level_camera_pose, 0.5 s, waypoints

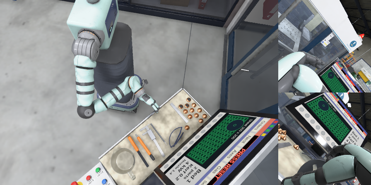R 88 1052 275, 40 79 -47, 51 -62 -60, 60, tips 53 -11 96, 19 56 81, 4 67 89. L 131 613 746, -15 -8 -99, -98 -14 16, 81, tips 13 10 103, 18 -89 104, 3 -89 105. Camera 1111, 0 94 34, 100 0 0
R522763319540579453551438440060t500500500i500500500m500500500 L533653437485492401402486516081t500500500i500500500m500500500

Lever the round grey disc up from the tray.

R520764321542577451549436441059t472500507m500497500 L533653436
